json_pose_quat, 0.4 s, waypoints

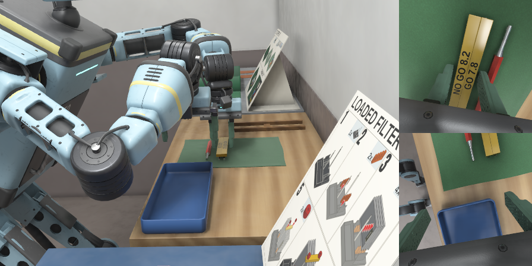R 449 -111 99, -1 35 -94, 100 0 -1, 110. L 515 49 26, 1 0 -100, -100 -1 -1, 36. Base. Camera 598 -1193 413, -11 96 -27, 99 10 -6
{"right": {"position": [0.449, -0.111, 0.099], "rotation": [0.129, -0.696, -0.695, -0.124], "gripper": 0.110}, "left": {"position": [0.515, 0.049, 0.026], "rotation": [0.002, -0.710, 0.704, -0.003], "gripper": 0.036}, "base": [0.000, 0.000, 0.000]}

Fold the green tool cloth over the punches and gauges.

{"right": {"position": [0.443, -0.100, 0.090], "rotation": [0.101, -0.699, -0.700, -0.105], "gripper": 0.063}, "left": {"position": [0.514, 0.049, 0.039], "rotation": [0.001, -0.710, 0.704, -0.003]}}
